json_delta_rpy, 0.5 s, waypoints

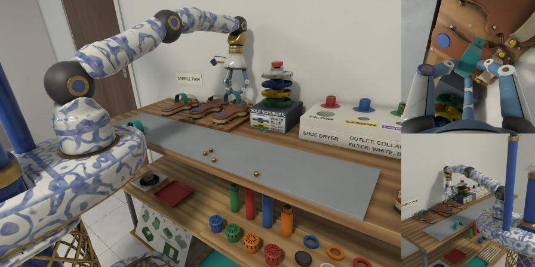R 654 -70 122, -18 1 -98, 98 -2 -18, 35, tips 0 -28 146, 20 13 145, -21 13 145. Base. Camera -159 -640 370, 66 64 -40, 66 -74 -10

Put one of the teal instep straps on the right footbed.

{"arm": {"position": {"x": 10.6, "y": -2.8, "z": -7.5}, "rotation": {"roll": 0.0, "pitch": -0.7, "yaw": 0.4}, "grip": 0.14, "thumb": {"thumb_x": 0.0, "thumb_y": 4.1, "thumb_z": -1.7}, "index": {"index_x": -3.0, "index_y": -2.9, "index_z": -1.2}, "middle": {"middle_x": 3.2, "middle_y": -3.5, "middle_z": -1.5}}, "base": {"forward": -0.1, "left": 0.0, "turn_left": 0.0}}
